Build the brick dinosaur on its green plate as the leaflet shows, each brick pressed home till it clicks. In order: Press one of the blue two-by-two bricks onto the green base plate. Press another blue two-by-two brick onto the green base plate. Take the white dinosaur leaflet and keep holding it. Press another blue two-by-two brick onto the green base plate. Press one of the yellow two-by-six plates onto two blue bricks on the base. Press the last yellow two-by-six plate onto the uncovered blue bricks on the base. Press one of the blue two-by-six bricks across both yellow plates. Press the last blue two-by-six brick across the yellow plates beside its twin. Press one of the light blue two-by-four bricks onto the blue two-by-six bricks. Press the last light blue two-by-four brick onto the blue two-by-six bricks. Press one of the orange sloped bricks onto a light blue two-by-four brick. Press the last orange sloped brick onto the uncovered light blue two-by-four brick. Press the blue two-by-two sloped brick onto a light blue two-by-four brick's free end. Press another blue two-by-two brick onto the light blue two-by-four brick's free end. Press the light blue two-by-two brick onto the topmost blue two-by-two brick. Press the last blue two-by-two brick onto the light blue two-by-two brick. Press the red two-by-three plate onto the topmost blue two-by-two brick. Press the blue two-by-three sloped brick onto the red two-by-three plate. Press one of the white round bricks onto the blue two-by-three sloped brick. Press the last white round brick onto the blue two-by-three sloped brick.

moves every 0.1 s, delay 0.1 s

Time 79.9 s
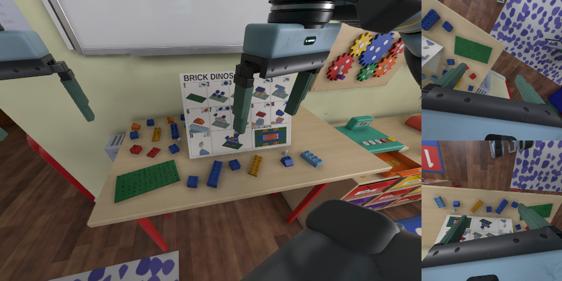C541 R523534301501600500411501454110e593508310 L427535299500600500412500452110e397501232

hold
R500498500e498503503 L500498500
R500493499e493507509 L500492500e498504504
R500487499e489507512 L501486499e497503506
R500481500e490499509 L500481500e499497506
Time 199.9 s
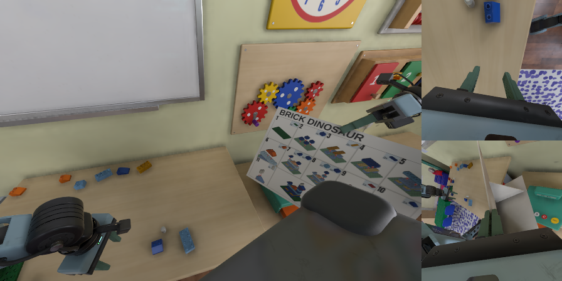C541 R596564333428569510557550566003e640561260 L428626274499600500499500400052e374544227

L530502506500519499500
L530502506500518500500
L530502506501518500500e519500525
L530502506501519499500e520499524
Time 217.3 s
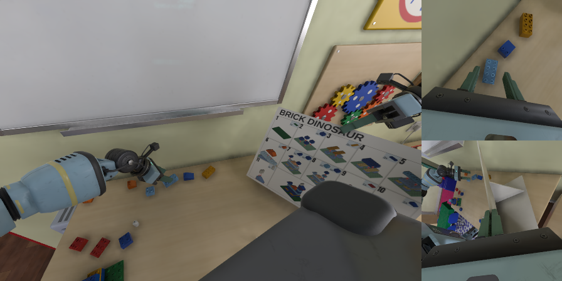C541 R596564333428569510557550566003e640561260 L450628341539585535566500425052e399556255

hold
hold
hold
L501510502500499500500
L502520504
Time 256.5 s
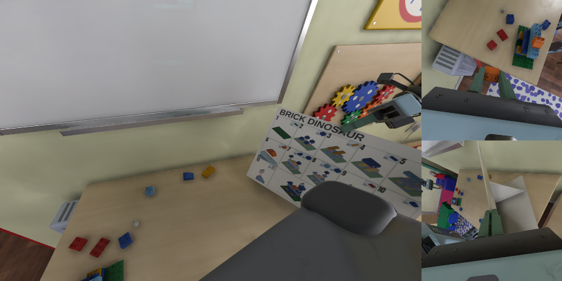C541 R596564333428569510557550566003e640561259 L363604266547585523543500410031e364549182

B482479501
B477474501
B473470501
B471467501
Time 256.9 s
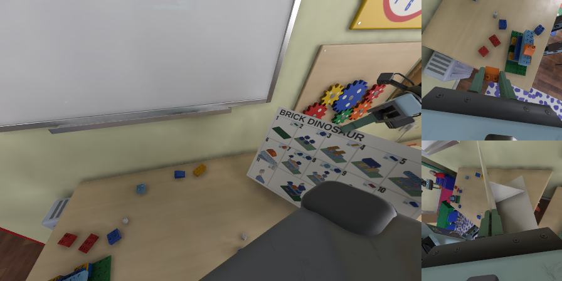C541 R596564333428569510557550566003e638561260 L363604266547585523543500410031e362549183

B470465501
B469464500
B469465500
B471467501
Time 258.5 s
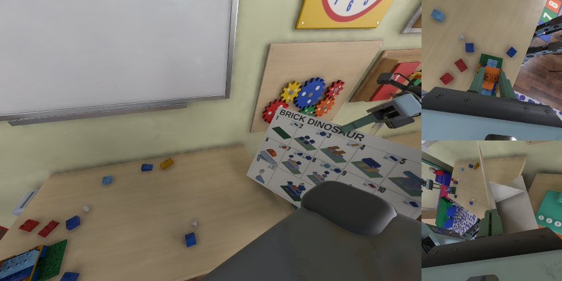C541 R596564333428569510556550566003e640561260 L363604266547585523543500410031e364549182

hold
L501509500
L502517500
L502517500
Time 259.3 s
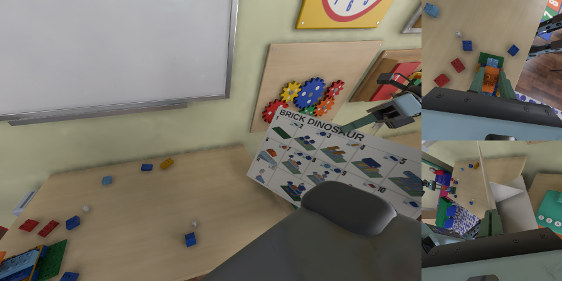C541 R596564333428569510557550566003e640561260 L363610266547585522542500409031e364551183

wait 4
L501504499
L501508498499500500500
L501513498
L500516499
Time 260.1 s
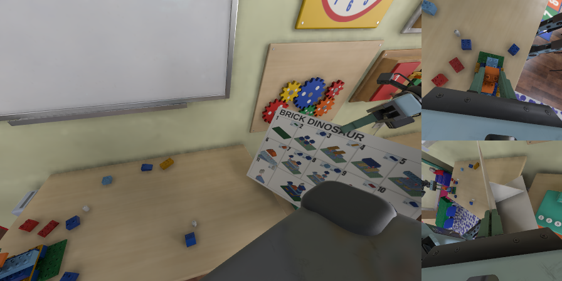C541 R596564333428569510557550566003e640561260 L364613266547585522542500409031e364552183

L500514499
L499508500
L499505500
L500504499
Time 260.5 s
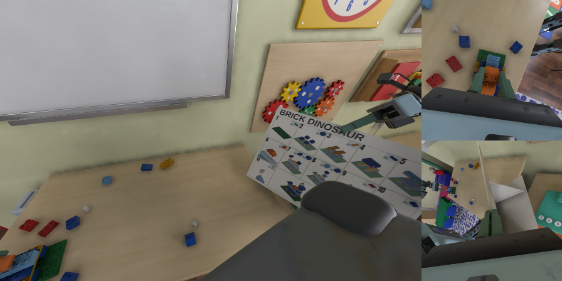C541 R596564333428569510557550566003e640561260 L364617266547585522542499409031e364554184

L500503500
L500503500
L500503500500500501500
hold
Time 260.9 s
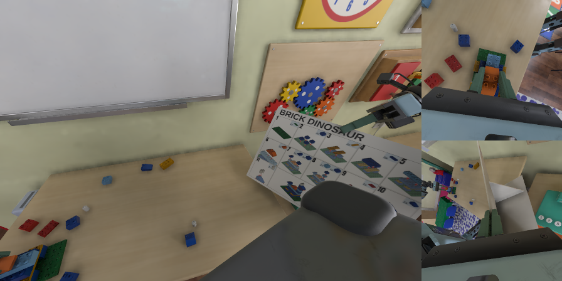C541 R596564333428569510557550566003e640561260 L363619266547585522542499409031e364554184

hold
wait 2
L501506500
L501510500
L502511500499500501500
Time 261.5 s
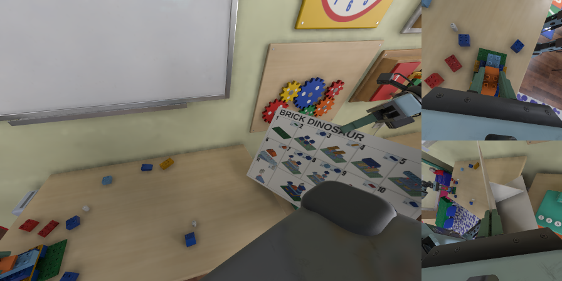C541 R596564333428569510556550566003e640561260 L363620266547586522543500409031e364554184

L502511500
hold
hold
L501506500499500500500
L500502499
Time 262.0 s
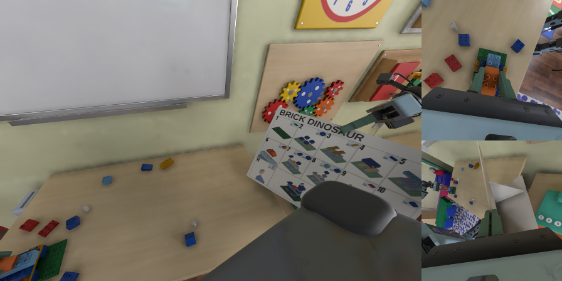C541 R596564333428569510556550566003e639561260 L363620266547586522543500410031e364555185

L500501499500500500500
hold
hold
L500501500500500500513
hold
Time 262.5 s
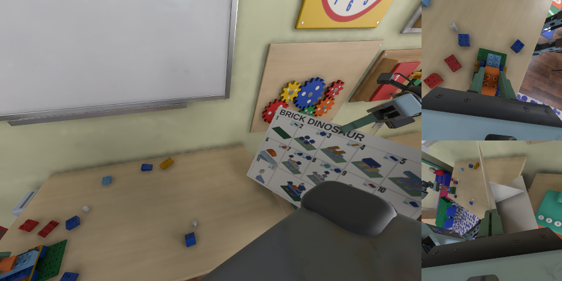C541 R596564333428569510557550566003e640561260 L363620266547585522543500410031e364554184

hold
hold
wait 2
L501490500
L504480501499499500500
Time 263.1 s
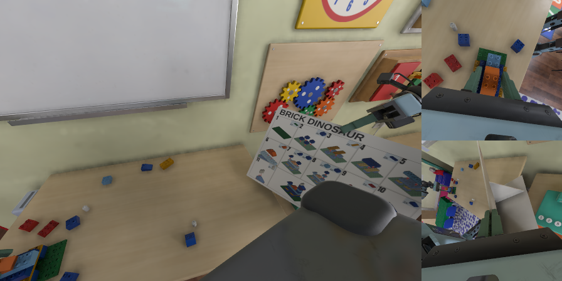C541 R596564333428569510556550566003e640561260 L364620266547585522543500410044e364554184

L512479503499496502500
L522484505498492503508
L533492507498488504500
L541498509497485504500e500492494
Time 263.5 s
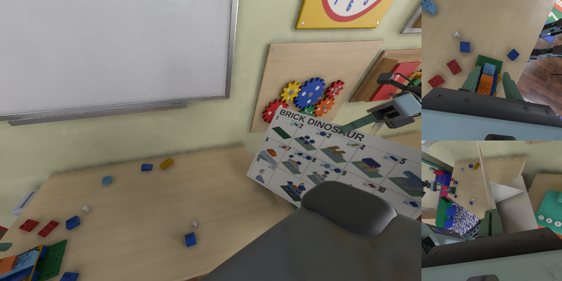C541 R596564333428569510556550566003e640561260 L370612268542587524550500414052e364552181

L546503509496484504500e500495500
L547503510496483505500e499498506
L547506510496483505500
L547508509495483504500
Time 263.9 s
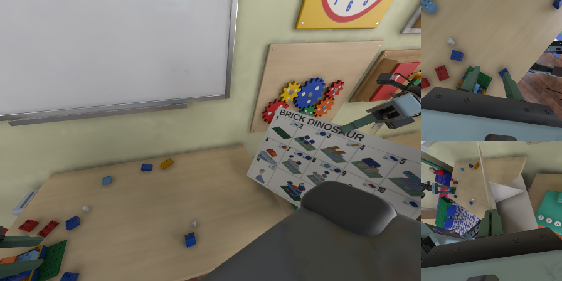C541 R596564333428569510557550566003e640561259 L390613272529592528569500428052e364549180

L547507509495483503500
L547509509494482503500
L546509509494482503500
L547509508494483503500e507504548
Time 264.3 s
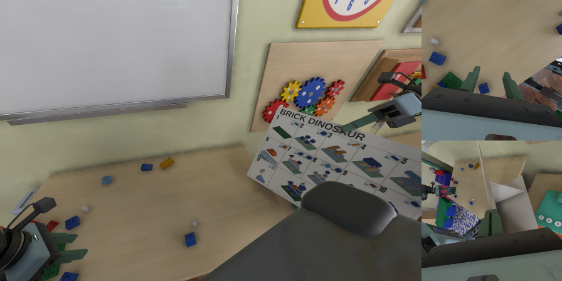C541 R596563333428569510557550566003e640561260 L411616276517595527585500448052e364551192

L547509508494483503500e511505553
L547509508494483502500e516507555
L547510507494483502500e521510556
L547508509494482502500e526510555
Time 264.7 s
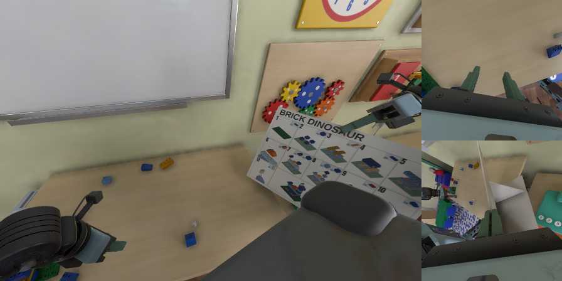C541 R596564333428569510557550566003e640561260 L431620279507597521596500470052e369554215

L548510508493482501500e531512553
L548508508494483500500e535512549
L548509507493483500500e537514545
L548508508493483500500e540514541
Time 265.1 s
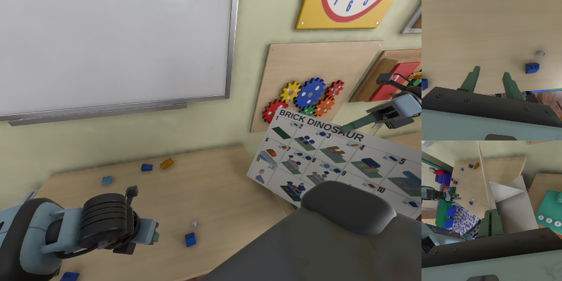C541 R596564333428569510557550566003e640561260 L451624283501599513600500496052e382559238

L548508507494483500500e542514536
L547508507495484499500e541513530
L541507506495486499500
L532505505496489499500
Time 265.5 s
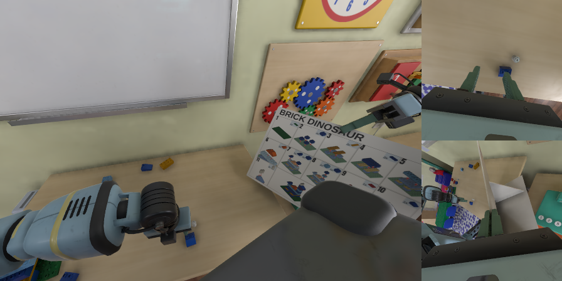C541 R596564333428569510557550566003e640561260 L472628286499600504598500521052e400565254

L521503503497493499500
L511502502499496499500
L504501501
hold
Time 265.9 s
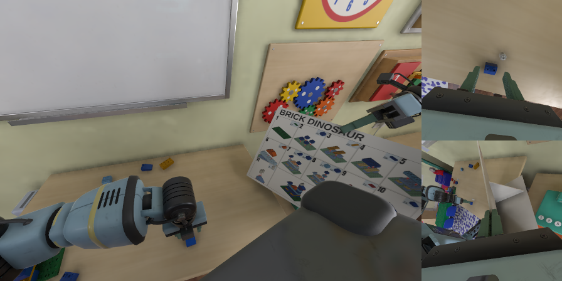C541 R596564333428569510556550566003e640561260 L480629288500600500595500530052e409568259

hold
L500500500
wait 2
L499511498499500500500
L498521497499499500500
L498522497
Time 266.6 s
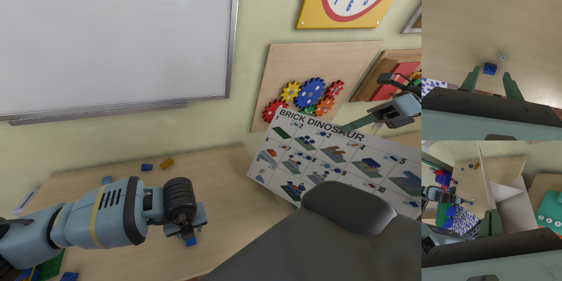C541 R596564333428569510556550566003e640561260 L480631287500600500595500530052e409569258

L499516499
L500509500
hold
L500500500
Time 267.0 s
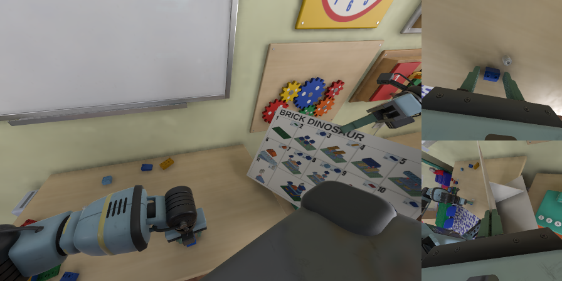C541 R596564333428569510557550566003e640561260 L479638287500600499595500531052e410573257

L500500499500500500460
L500500500500500500460
L500500500500500500460
L500500500500500500469
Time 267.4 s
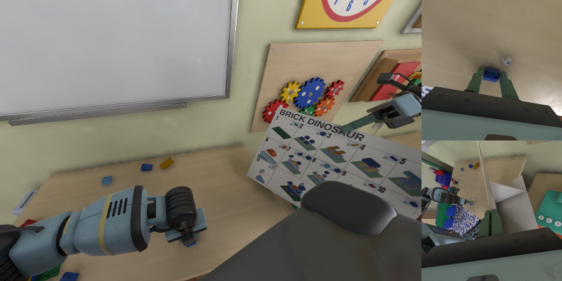C541 R596564333428569510557550566003e640561260 L479638287500600500595500531031e410573257

hold
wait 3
L500489500
L498479500500501500500
L490474498500503500500
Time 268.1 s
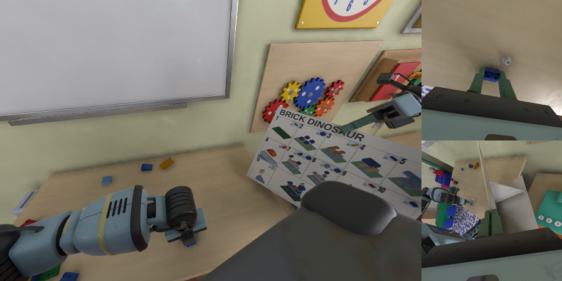C541 R596564333428569510557550566003e640561260 L480637287500600499595500531031e409572257

L480476495500506500500
L466482493500510500500
L456488491500513500500
L451491489500515500500e460485472
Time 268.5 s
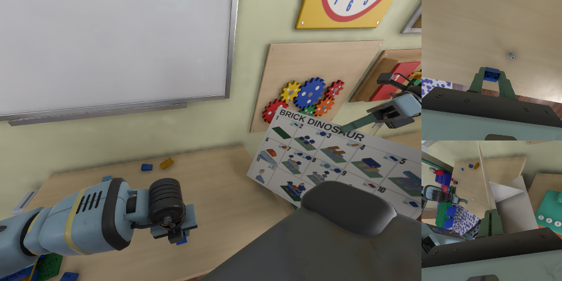C541 R596564333428569510556550566003e640561260 L471627285500600500598500522031e401566254

L449492488500516500500e461484468
L449492489500516500500e464485465
L449491489500516500500
L450492489500516500500
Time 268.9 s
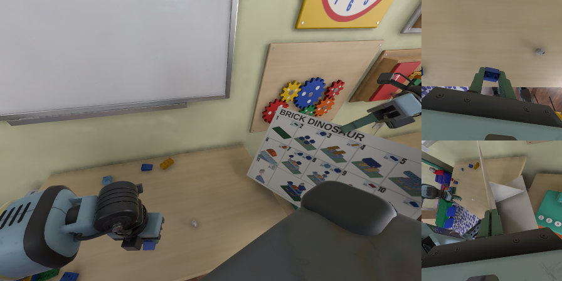C541 R596564333428569510556550566003e640561260 L450623280500600500600500499031e384559241

L449492489500516500500
L449491489500516500500
L449491489500516500500
L449491490500516501500e484488461
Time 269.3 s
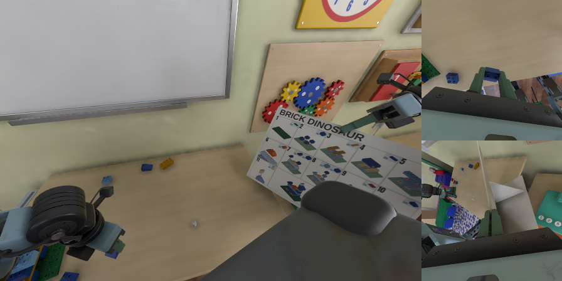C541 R596564333428569510556550566003e640561260 L428619275501600500597499475031e372555223

L449492489500516501500e487488462
L449492489500516500500e490490463
L449492489500516500500
L449491490500516500500
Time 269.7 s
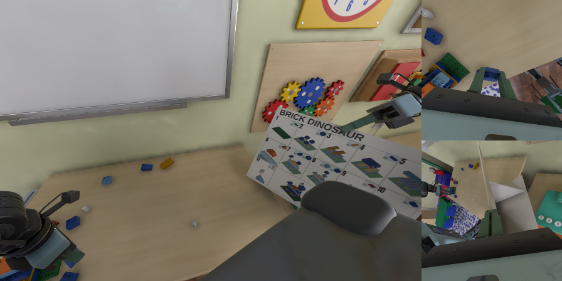C541 R596564333428569510556550566003e640561260 L406616271500600500588500453031e366550205

L449492489500516500500
L449493489500516501500
L449495489500517501500
L449496489500517500500
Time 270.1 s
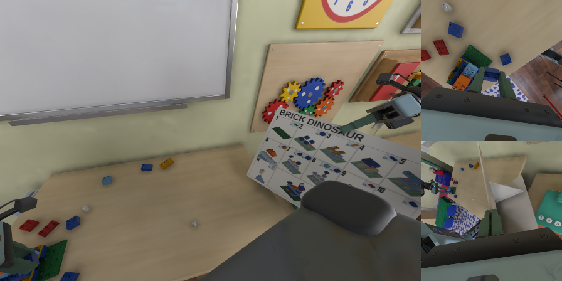C541 R596564333428569510556550566003e640561260 L383612266500600500575500434031e364549192

L449497489500516500500
L449499490500516500500e500496488
L450501490500516501500
L457504491500514501500
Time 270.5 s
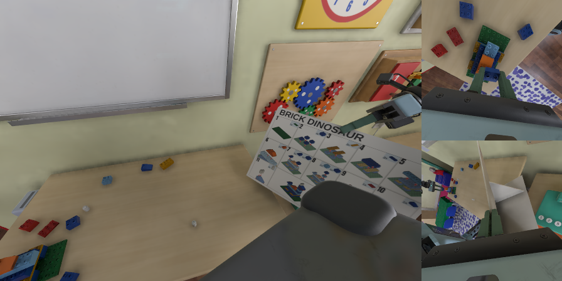C541 R596564333428569510557550566003e640561260 L361611261501600500557499418031e364548185

L467509493500510500500
L481515496500506500500
L492516498500503501500
L498510499
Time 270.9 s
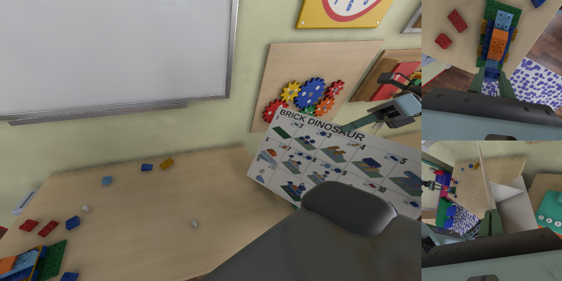C541 R596564333428569510557550566003e640561260 L347614258501600499543499410031e364548184

hold
hold
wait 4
L501503501
L501505501500500501500
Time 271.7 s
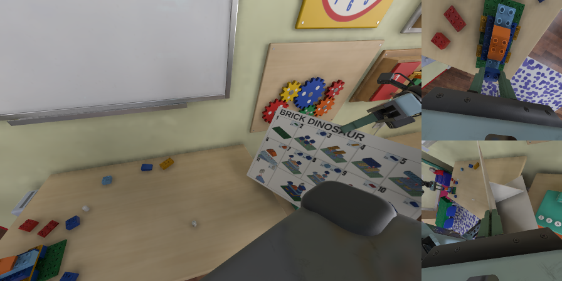C541 R596564333428569510557550566003e640561260 L346617258500600499542500409031e364549184

L500505500
L500504500
L500504500
L500504500
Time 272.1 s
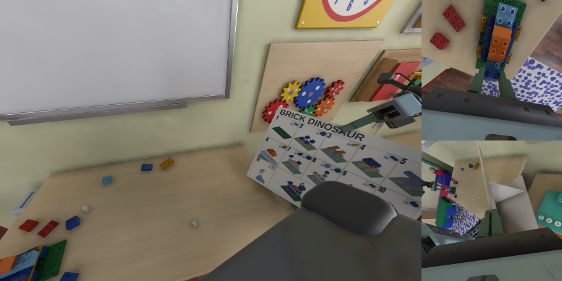C541 R596564333428569510557550566003e640561260 L347618258499600499543500409031e364550185

L500503500
L500502500
L500502500
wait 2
L500505500
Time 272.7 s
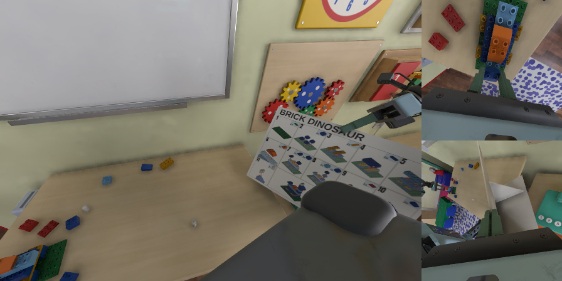C541 R596564333428569510556550566003e640561260 L347619258499600499542500409031e364550185

L500508500
L500509500
L500509500
hold
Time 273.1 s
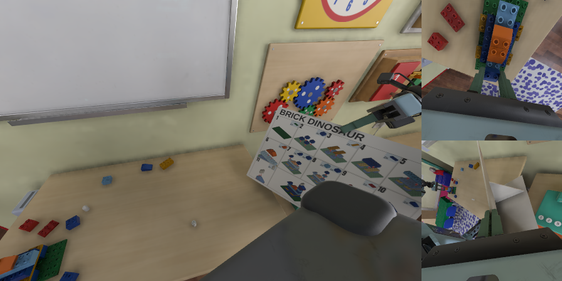C541 R596564333428569510556550566003e639561260 L346620258499600500543500409031e364550185

L500508500
L500505500
L500502500
L500501500500500500500
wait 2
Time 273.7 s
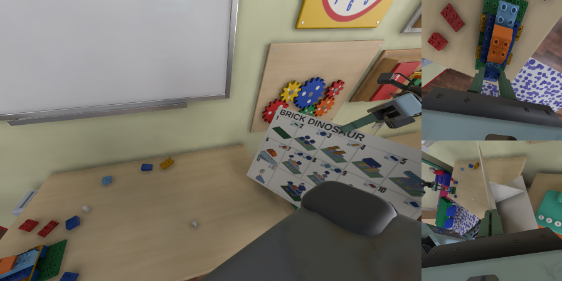C541 R596564333428569510557550566003e640561260 L347620258499600499543500409031e364550185

L500501500500500500513
hold
hold
hold
hold
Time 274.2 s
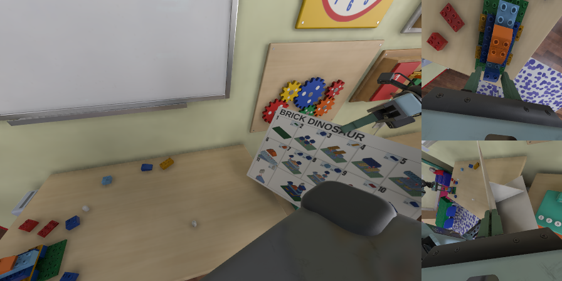C541 R596564333428569510557550566003e640561260 L347620258499600499543500410044e364550185

hold
L502489500500501500500
L506479500500502500500
L518479501500505500500
L531487501500509499508
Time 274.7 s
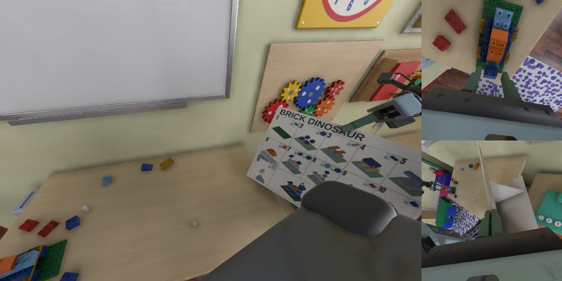C541 R596564333428569510557550566003e640561260 L349615258498600500541500409044e364549184

L543493503500513499500e500495498
L551498503500515499500
L554502503500516499500
L550504503500515499500
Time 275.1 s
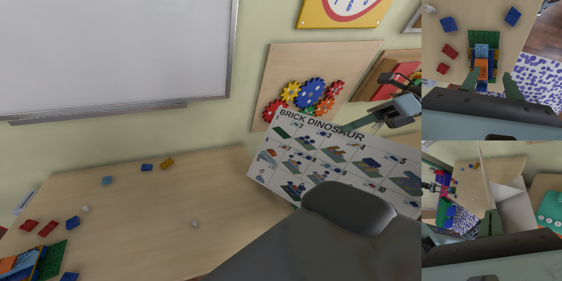C541 R596564333428569510557550566003e640561260 L368612259499600500522500402052e364548183

L539505503500512499500
L527508502500508499500
L521513501500506500500
L519517501500506500500
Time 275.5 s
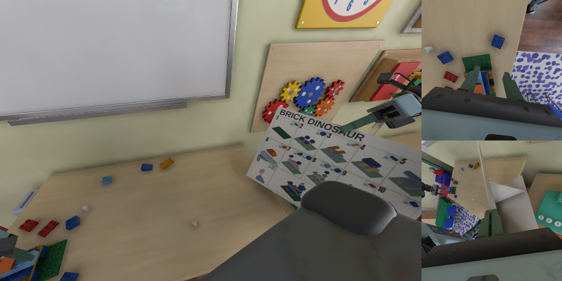C541 R596564333428569510557550566003e640561260 L383615261500600500506500400052e364549187

L523525501500507499500
L526530501500508499500e501508515
L521526501500506500500
L514516501500504500500
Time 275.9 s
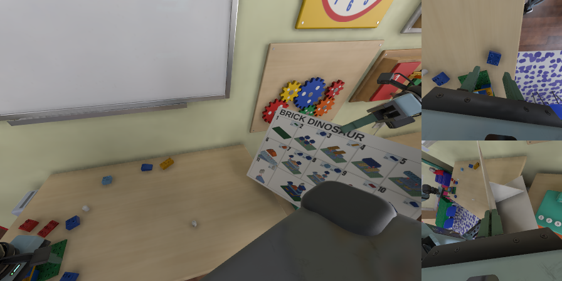C541 R596564333428569510557550566003e640561260 L393626261500600500495500400052e364552192

L507509500
L502503500
hold
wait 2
L500510498
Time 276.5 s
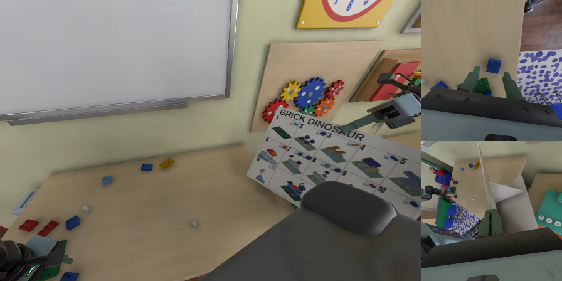C541 R596564333428569510557550566003e640561260 L396629261500600500493500400052e365554194

L501520497
L501521497
L500516499
L500508500
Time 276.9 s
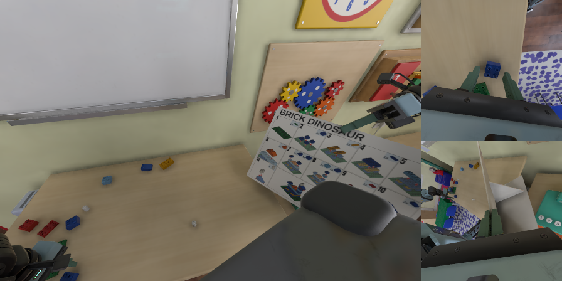C541 R596564333428569510557550566003e640561260 L396636260500600500493500400052e365557195

hold
L500500500
L500500500500500500460
L500500500500500500460
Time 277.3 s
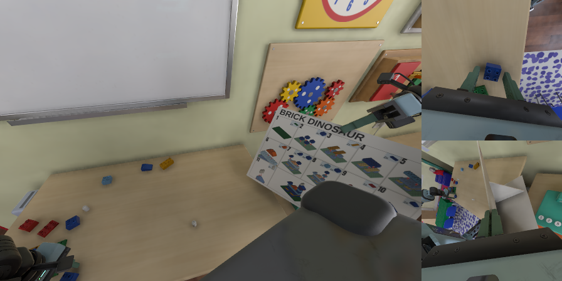C541 R596564333428569510557550566003e640561260 L396638260500600500493500400052e365558195

L500500500500500500460
L500500500500500500465
hold
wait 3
L498489500500499500500
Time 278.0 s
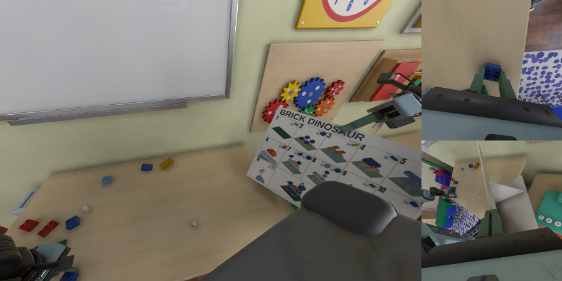C541 R596564333428569510557550566003e640561260 L396638261500600500493500400031e365558195

L495477501500498500500
L488466504500494500500
L481462506500489500500
L475462508500486500500
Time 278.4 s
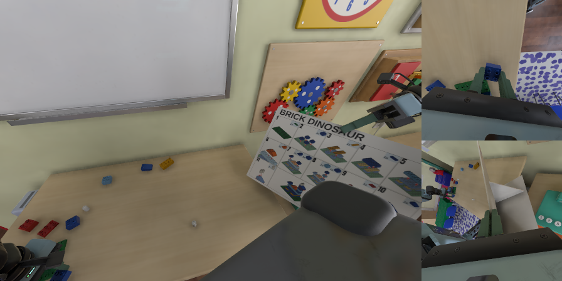C541 R596564333428569510557550566003e640561260 L395631261500600500495500400031e365554193

L474466508500486500500e499485496
L477475507500488500500
L482484506500490500500
L486490505500492500500
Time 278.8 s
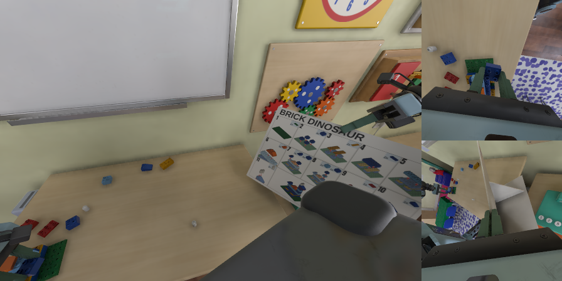C541 R596564333428569510557550566003e640561260 L384615264500600500517500401031e364549191

L487492505500493500500
L484494505500492501500
L482496506500490501500
L484498505500491500500
